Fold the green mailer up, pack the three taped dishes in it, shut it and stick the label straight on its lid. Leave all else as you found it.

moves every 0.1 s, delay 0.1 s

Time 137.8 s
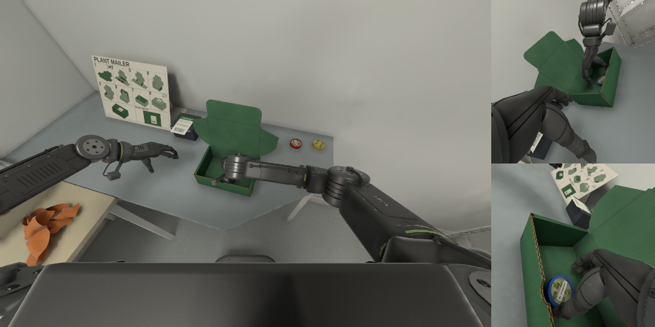C556 R481640341500600500459500591069t513498605i518580606m503580605r489580602l477581589e565591300 L426619337515598510417518447081t512510603i518411604m503410605r489410602l477412586e374561256 E500556

R543469488500497500500
R558482484500495499500
R568491482500495499500e567485479
R572495480499494500500
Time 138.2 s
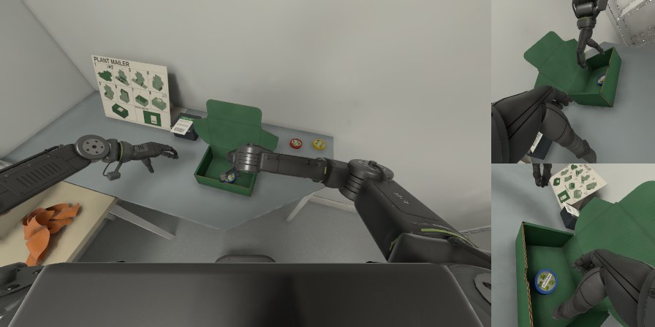C556 R492629338500600501457499590071t512497605i518581606m503581605r489581602l477581590e577586300 L426619337515598510417518447081t512510603i518411604m503410605r489410602l477412586e374561255 E500556

R573497481499494500500
R573498483499494500500
R570499488500494500500
R566500495500494500500
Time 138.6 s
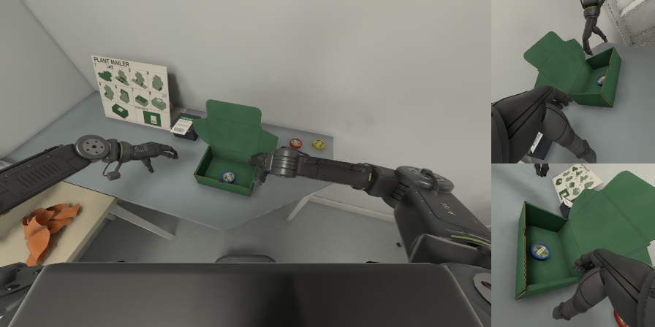C556 R517627332500600500450499587071t512497605i518581606m503581605r489581602l477581590e604578287 L425619337515598510417518447081t512510603i518411604m503410605r489410602l477412586e374561256 E500556

R561500503500494499500
R557501511500495499500
R551502521500495500500
R547503529500495500500e514478491
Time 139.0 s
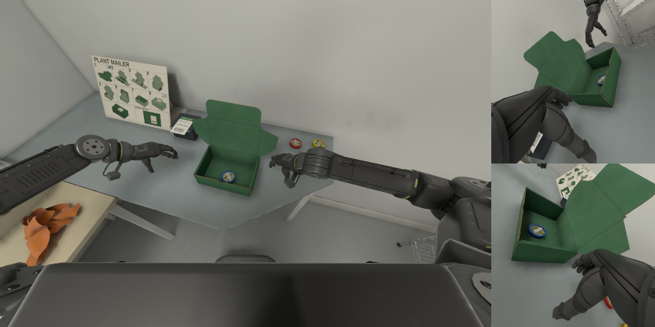C556 R534628332500600500445500584071t512497605i518581606m503581605r489581602l477581590e613572279 L425619338515598510417518447081t512510603i518411604m503410605r489410602l477412586e374561256 E500556

R541504538500495500500
R537504546500495500500
R531504555500494500500
R527505562500494500500
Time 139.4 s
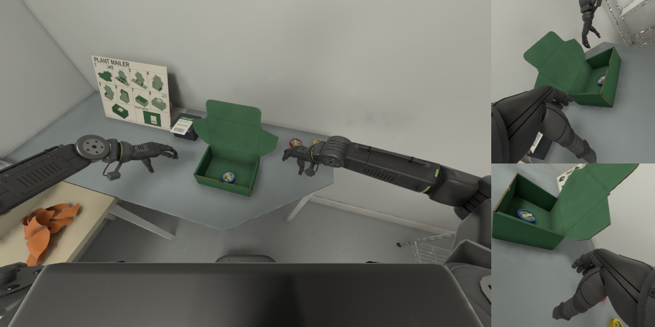C556 R549629345500600500440500580071t512497605i518581606m503581605r489581602l477581590e615566279 L425619338515598510417518447081t512510603i518411604m503410605r489410602l477412586e374561256 E500556

R524506567501494500500
R522507570501495500500
R521507572501495500500
R520507570501495500500
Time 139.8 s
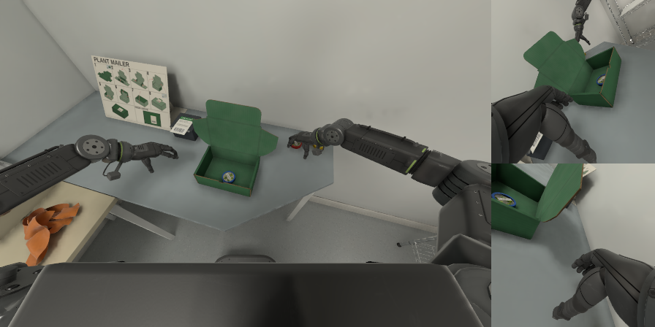C556 R557632367500600499435501576071t512497605i518581606m503581605r489581602l477581590e606568290 L425619337515598510417518447081t512510603i518411604m503410605r489410602l477412586e374561256 E500556

R516505560501495500500
R512504546
R507503528
hold
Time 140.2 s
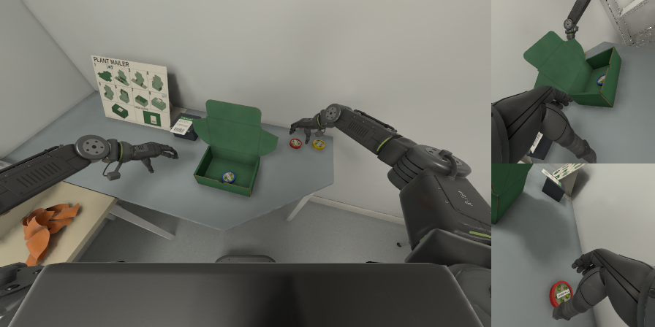C556 R562633386499600499431500573071t512497605i518581606m503581605r489581602l477581590e592571300 L425619337515598510417518447081t512510603i518411604m503410605r489410602l477412586e374561255 E500556

R501501503501499499500
hold
R500500499
hold
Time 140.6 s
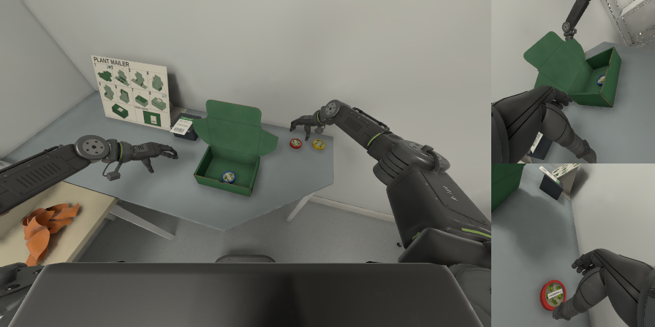C556 R563634388500600500430500572071t512497605i518581606m503581605r489581602l477581590e590571302 L425619337515598510417518447081t512510603i518411604m503410605r489410602l477412586e374561255 E500556

hold
R501514499
R502527500
R502536501
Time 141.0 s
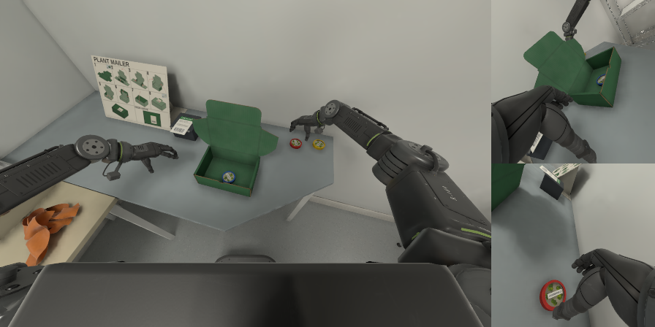C556 R563635388500600500430500572071t512497605i518581606m503581605r489581602l477581590e589571302 L425619337515598510417518447081t512510603i518411604m503410605r489410602l477412586e374561255 E500556

R502536501
R501533500500500500500
R501527498e444504518
R499518496e451500516
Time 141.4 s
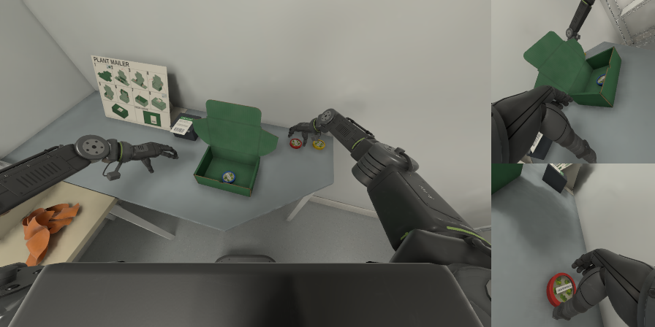C556 R563646389500600500430500572071t512497605i518581606m503581605r489581602l477581590e579576304 L425619337515598510417518447081t512510603i518411604m503410605r489410602l477412586e374561255 E500556

R498511494e467498511
Re484498506
Rt500502500i500499500m500497500r500496500l500497501
Rt500505500i500497500m500495500r500494500l500495502
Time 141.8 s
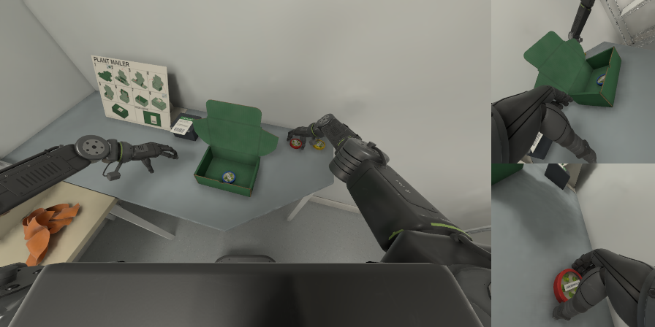C556 R563651389500600500430500572071t512497605i518581606m503581605r489581602l477581590e567576308 L426619337515598510417518447081t512510603i518411604m503410605r489410602l477412586e374561255 E500556

Ri500497500r500494500l500494502
Rt500504500i500497500m500495500r500494500l499495501
Rt500504500i500497500m500495500r500494500l500496500
Rt500504500m500495500r500495500l499499499
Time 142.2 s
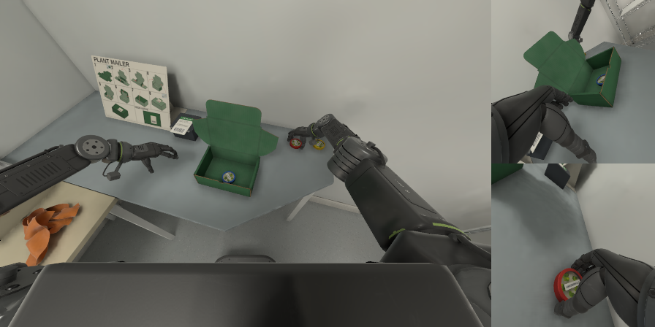C556 R563651389500600500430500572061t513503605i518577606m503574605r490573602l477570593e566576309 L425619337515598510417518447081t512510603i518411604m503410605r489410602l477412586e374561255 E500556

Rt500504500i500497500m500495500r500495500l499502499
Rt500499500i500497500m501500500r500495500l499503498
Ri500497500r500495500l499503498
Ri500497500r500495500l499505498
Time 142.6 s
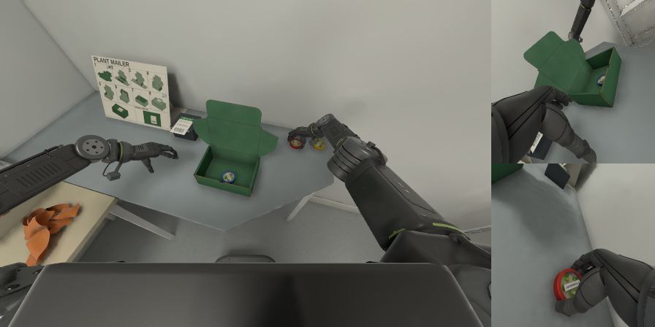C556 R563651389500600500430500572056t513504605i518574606m503572606r490568602l477568593e566576309 L425619337515598510417518447081t512510603i518411604m503410605r489410602l477412586e374561255 E500556

Ri500497500r500495500l499507498
Ri500497500r500501500
Ri500496500
hold
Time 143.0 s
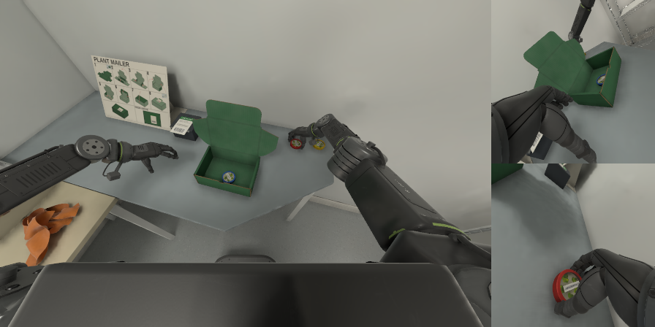C556 R563651389500600500430500572057t513502605i517571606m504572605r489564602l477571593e566576309 L425619337515598510417518447081t512510603i518411604m503410605r489410602l477412586e374561255 E500556

Rt500502500i500501500l500504499
Rt500507500i500499499m499498499
Rt500509500i500497499r500499500
Ri500495500m500497500
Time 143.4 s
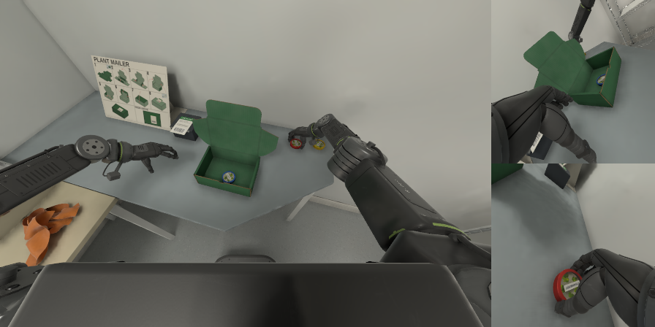C556 R563651389500600500430500572054t513505604i518570605m503572605r489566602l477575592e566576309 L425619337515598510417518447081t512510603i518411604m503410605r489410602l477412586e374561255 E500556

Rt500508500i500494500m500496500
hold
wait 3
R500498497e496499503
Re495499503
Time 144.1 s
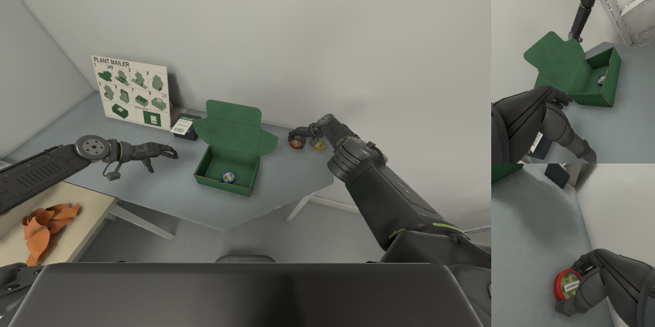C556 R563651389500600500430500572053t513505604i518570605m503571605r489566602l477575592e566576309 L425619337515598510417518447081t512510603i518411604m503410605r489410602l477412586e374561255 E500556

hold
hold
hold
hold
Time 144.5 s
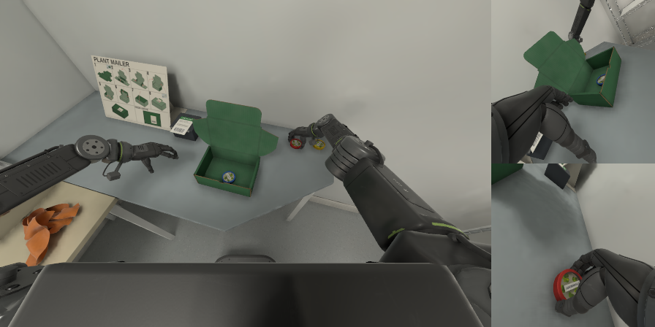C556 R563651389500600500430500572053t513505604i518570605m503571605r489566602l477575592e565575309 L425619337515598510417518447081t512510603i518411604m503410605r489410602l477412586e374561255 E500556

R502490500e534505490
R501484498e552507484
R500476495e559502481
R499465491
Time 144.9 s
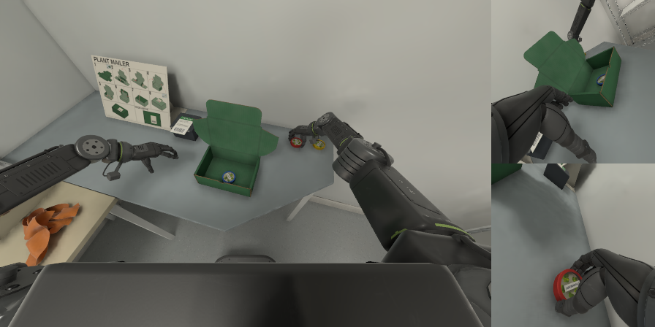C556 R564649389501600500430501572053t513505604i518570605m503571605r489566602l477575592e572576307 L426619337515598510417518447081t512510603i518411604m503410605r489410602l477412586e374561255 E500556

R496458484500501501500
R491462468500503501500
R486471451500506501500
R483480437500507501500
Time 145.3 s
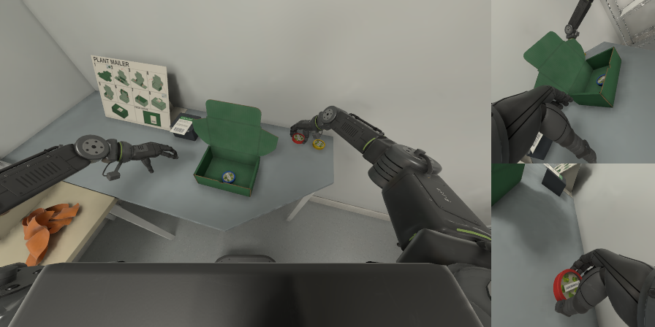C556 R562638386501600500431500573053t513505604i518570605m503571605r489566602l477575592e591573300 L425619337515598510417518447081t512510603i518411604m503410605r489410602l477412586e374560255 E500556

R480485428500508501500
R478487425499508501500
R477488426499509502500e535486464
R476489429499509502500e526491469
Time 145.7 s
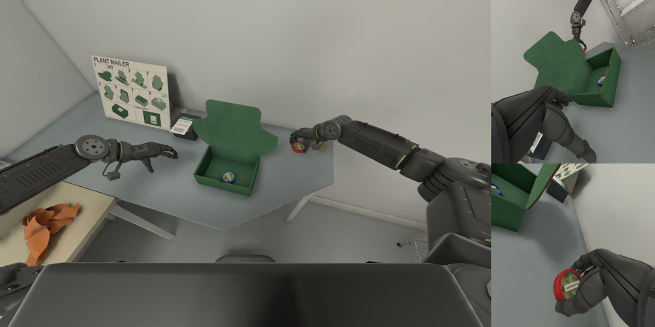C556 R557632366501600501438500578053t513505604i518570605m503571605r489566602l477575592e609568287 L425619337515598510417518447081t512510603i518411604m503410605r489410602l477412586e373561255 E500556

R473490435499509501500
R470491442499508501500
R466491451500508501500
R462492460500508501500
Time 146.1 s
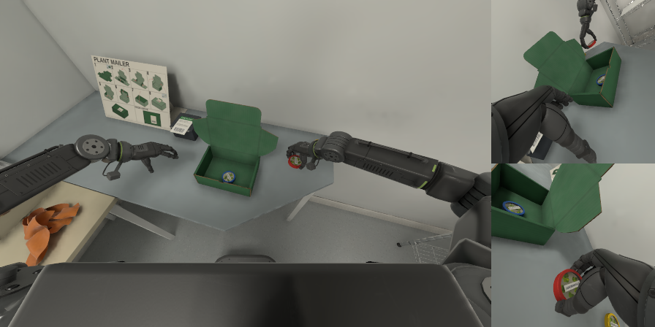C556 R548629345500600500446500584053t513505604i518570605m503571605r489566602l477575592e616566278 L425619338515598510417518447081t512510603i518411604m503410605r489410602l477412586e374561256 E500556

R457492469500508501500
R452494478500509500500
R448495486500509500500e469522529
R444496494500508500500e460521536
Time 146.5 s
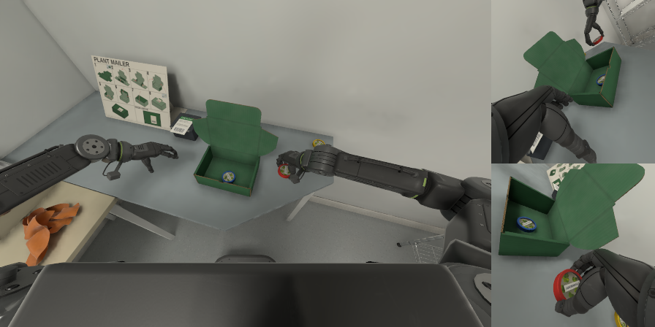C556 R536627334500600500453500589053t513505604i518570605m503571605r489566602l477575592e613571279 L425619338515598510417518447081t512510603i518411604m503410605r489410602l477412586e374561256 E500556

R440496502500508500500e451520540
R435497510500507500500e442521542
R432498516500507500500e435518541
R429498519500507501500e430507542
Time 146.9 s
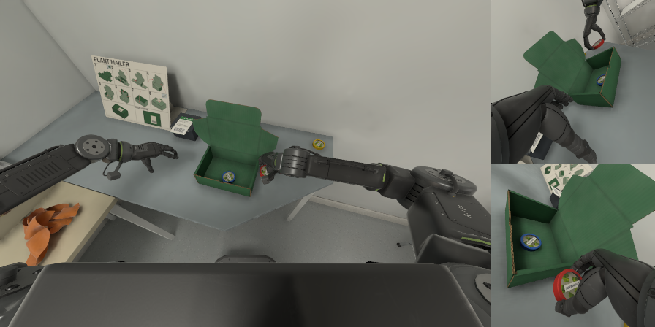C556 R517627334500600499462501592053t513505604i518570605m503571605r489566602l477575592e599578291 L425619338515598510417518447081t512510603i518411604m503410605r489410602l477412586e374561256 E500556

R428498521501508501500e427492543
R428498522501508500500e425477543
R429499523501508500500e422470538
R430499524501507500500e421474528
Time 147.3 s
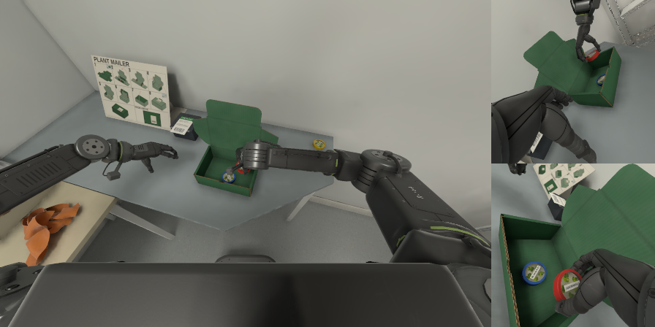C556 R494626341500600499470501595053t513505604i518570605m503571605r489566602l477575592e577578305 L425619337515598510417518447081t512510603i518411604m503410605r489410602l477412586e374561255 E500556

R436503522501507500500e426485515
R451516517
R468527510501504501500t499508500i499495500m501497500r500499500
R484532505501502501500
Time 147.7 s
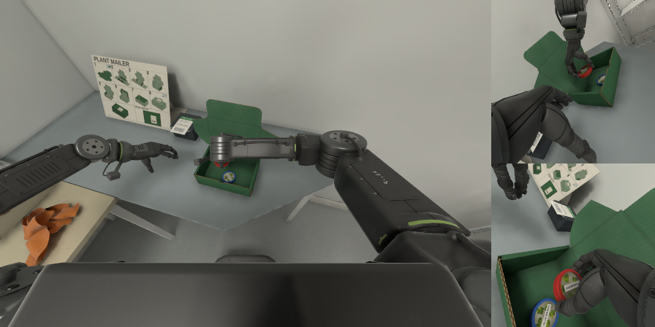C556 R474628348501600499477501597053t513505604i518570605m503571605r489566602l477575592e554572311 L426619337515598510417518447081t512510603i518411604m503410605r489410602l477412586e374560255 E500556

R494529502
R500519501
R501510499
hold
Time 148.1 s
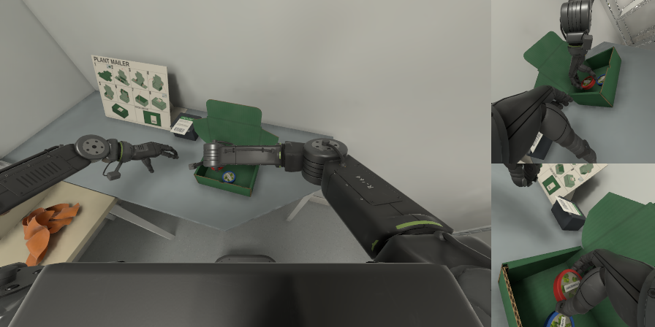C556 R469637349500600500479500598053t512505604i517570606m504571605r489566602l477575592e547577309 L426619337515598510417518447081t512510603i518411604m503410605r489410602l477412586e374561255 E500556

R501501499
hold
hold
R501509499t501508500
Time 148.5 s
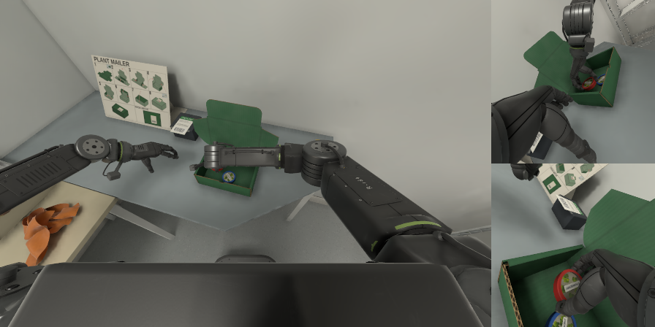C556 R469638350500600500479500598053t512505604i517570606m504571605r489566602l477575592e547577309 L426619337515598510417518447081t512510603i518411604m503410605r489410602l477412586e374561255 E500556

R500519499
R500525499
R500525499
R501522499e493508495
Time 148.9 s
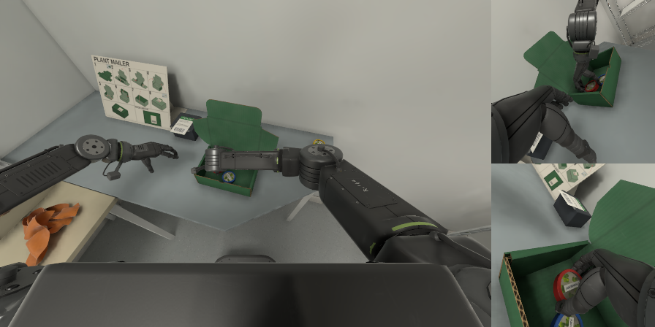C556 R469644350500600500479500598053t513505605i517570606m504571605r489566602l477575592e546580308 L426619337515598510417518447081t512510603i518411604m503410605r489410602l477412586e374561255 E500556

R501517498t500506500i500496500m500498500
R501511498t500502500i500499500m500499500
Rt500499500i500501500m500501500r500501500
R501502499t500499500r500502500l500501499
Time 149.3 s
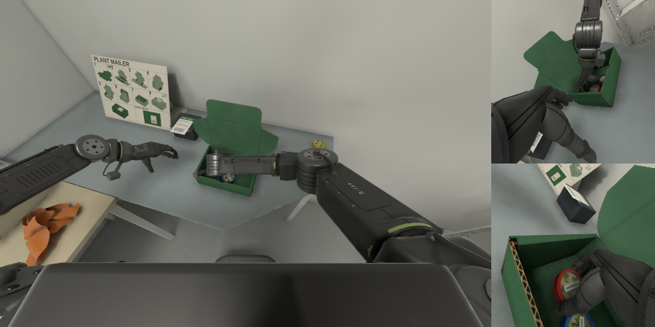C556 R469649349500600500479500598054t513504604i517570606m504571605r489565602l477575592e545582306 L426619337515598510417518447081t512510603i518411604m503410605r489410602l477412586e374561255 E500556

Rt500498500i500502500m500502500r500503500l500502499
Rt500498500i500503500m500503500r500503500l500503499
Rt500495500i500508500m500507500r500507500l500506498
Rt500496500m500507500r500512500l499506498
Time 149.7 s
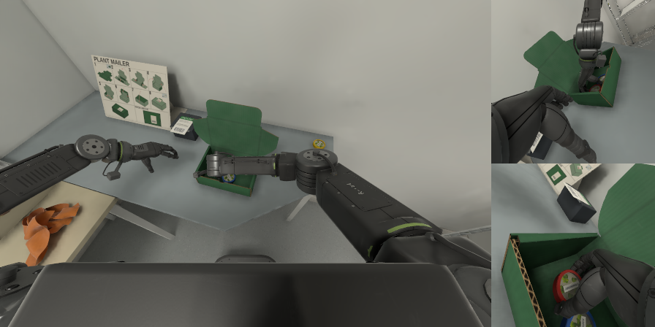C556 R469650349500600500479500598062t513501604i517574606m504575606r489570602l477577591e545582306 L426619337515598510417518447081t512510603i518411604m503410605r489410602l477412586e374561255 E500556

Rt500498500
Ri500502500
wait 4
R501500500
hold
hold
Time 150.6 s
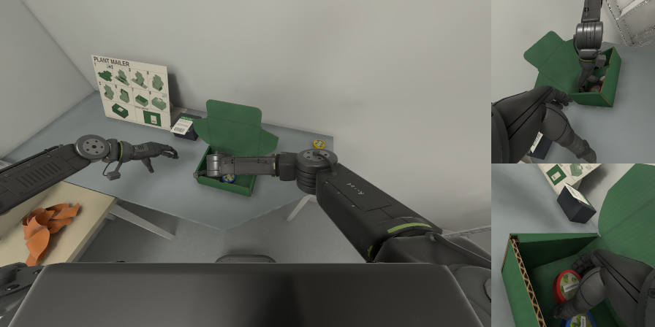C556 R469650350500600500479500598069t513499604i517580606m504580605r489580602l476581589e544582306 L426619337515598510417518447081t512510603i518411604m503410605r489410602l477412586e374561255 E500556

hold
R501489499
R501477499
R501461499
R503450499t500499500i500501500m500501500r500502500l500501500e511478512
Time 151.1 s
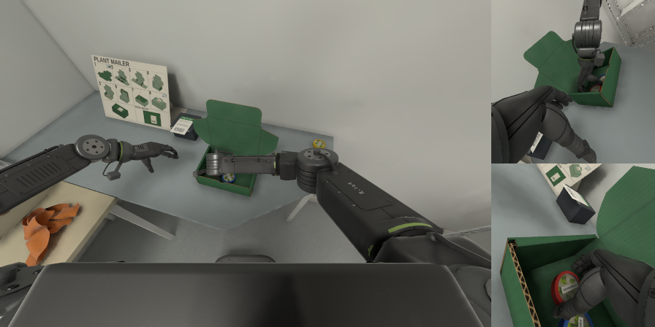C556 R469647350500600500479500598069t513499604i517580606m504580605r489580602l476581589e545581307 L426619337515598510417518447081t512510603i518411604m503410605r489410602l477412586e374561255 E500556

R511448496e519475513
R522455492m500501500r500501500e528477511
R539469487
R554481482e555484503
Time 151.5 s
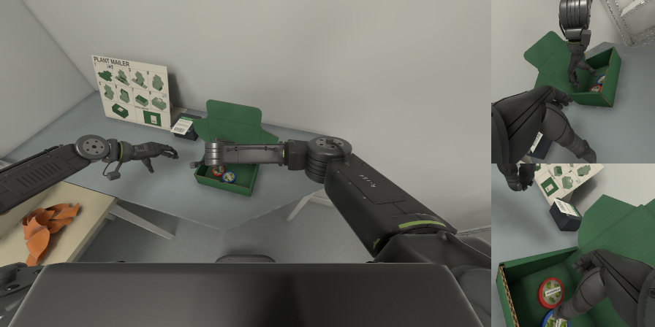C556 R473631348500600500479500598071t513498604i518581606m504581605r489582602l477581590e555574311 L426619337515598510417518447081t512510603i518411604m503410605r489410602l477412586e374561255 E500556

R564490479e561474502
R570495476e565470498
R571497475499499500500e565474491
R572498476e566481483
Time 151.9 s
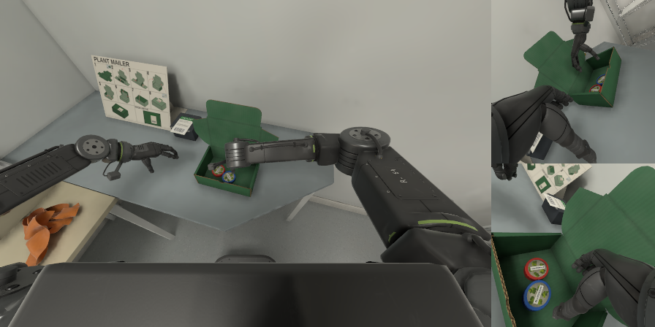C556 R489628343499600501478499598071t513498604i518581606m504581605r489581602l477581590e569568311 L426619337515598510417518447081t512510603i518411604m503410605r489410602l477412586e374561255 E500556

R571499479e565486476
R570499483e563487471
R568500488e558489467
R567500494e556491462
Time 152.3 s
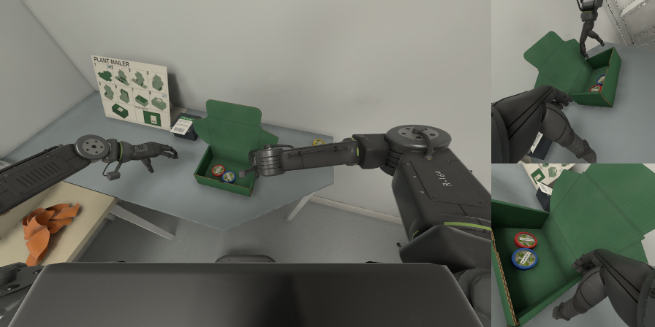C556 R514627337499600500478499597071t513498604i518581606m504581605r489581602l477581590e595562302 L426619337515598510417518447081t512510603i518411604m503410605r489410602l477412586e374561255 E500556

R565501501500499499500
R563502508
R561503515
R560503521
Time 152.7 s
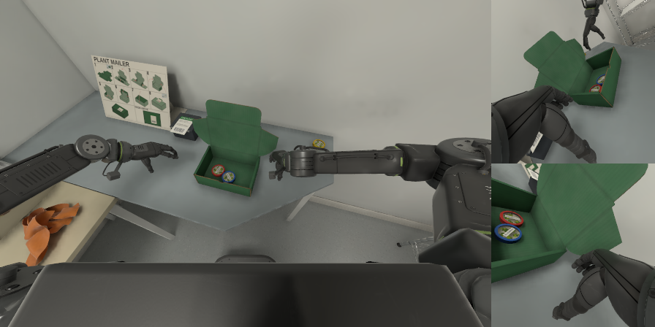C556 R531627337500600500477500597071t513498604i518581606m504581605r489581602l477581590e606560293 L425619338515598510417518447081t512510603i518411604m503410605r489410602l477412586e374561256 E500556

R558503528
R556504534500500500500e515486484
R554504541
R552505546
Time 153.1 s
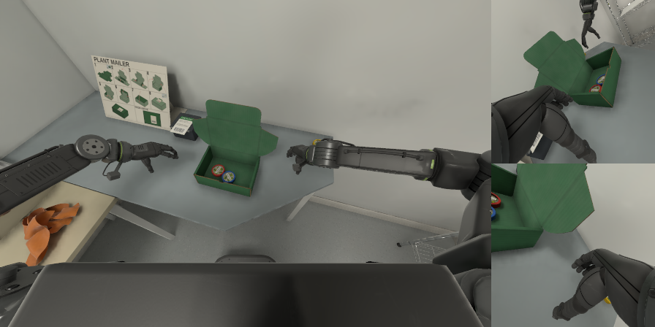C556 R552629346500600500476500597071t513498604i518581606m504581605r489581602l477581590e615555284 L425619338515598510417518447081t512510603i518411604m503410605r489410602l477412586e374561256 E500556

R551505550
R551505552501499500500
R551506553
R551505554
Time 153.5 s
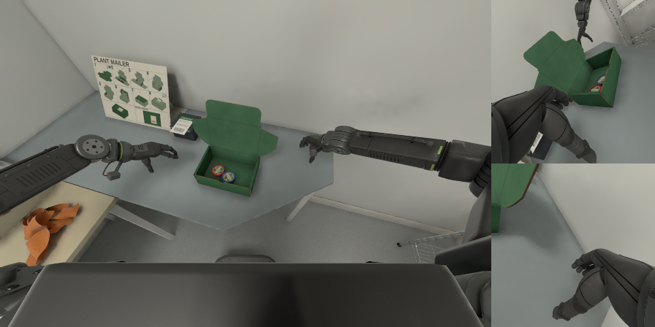C556 R568631362500600499476501597071t513498604i518581606m504581605r489581602l477581590e613553286 L425619338515598510417518447081t512510603i518411604m503410605r489410602l477412586e374561256 E500556

R550504554
R549503554
R542503546
R533503536
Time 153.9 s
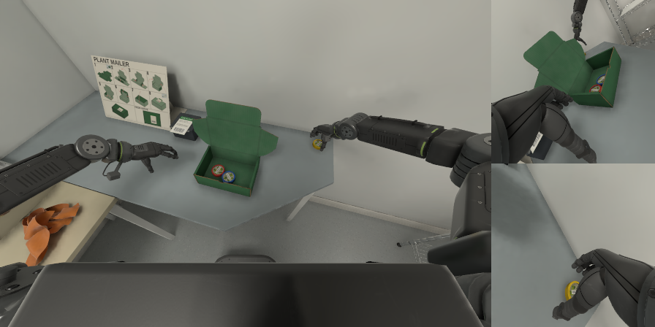C556 R584633379500600499475501597071t513498604i518581606m504581605r489581602l477581590e606556294 L425619337515598510417518447081t512510603i518411604m503410605r489410602l477412586e374561255 E500556

R521503521
hold
hold
hold
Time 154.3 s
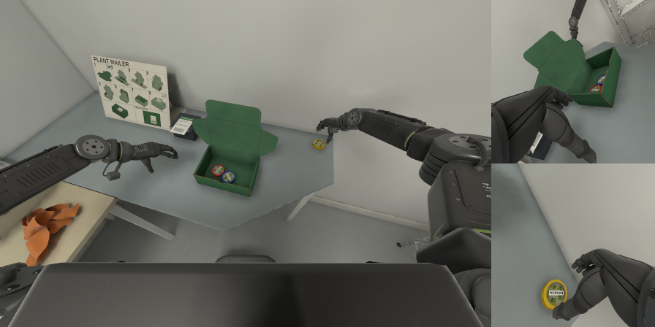C556 R591634386500600500476500597071t513498604i518581606m504581605r489581602l477581590e602560296 L425619337515598510417518447081t512510603i518411604m503410605r489410602l477412586e373560255 E500556

hold
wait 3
R499499499
R498499498
hold
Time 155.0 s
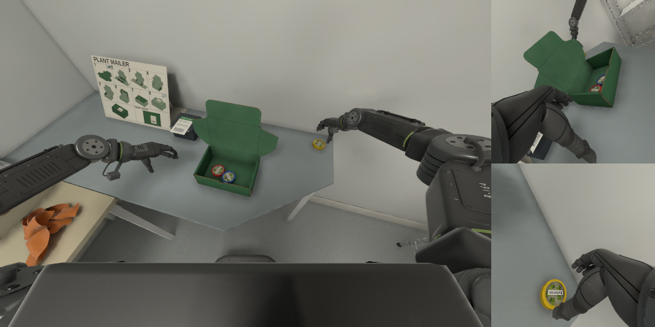C556 R591634387500600500476500597071t513498604i518581606m504581605r489581602l477581590e602560296 L425619337515598510417518447081t512510603i518411604m503410605r489410602l477412586e374561255 E500556

hold
hold
hold
R501513500
R502527501
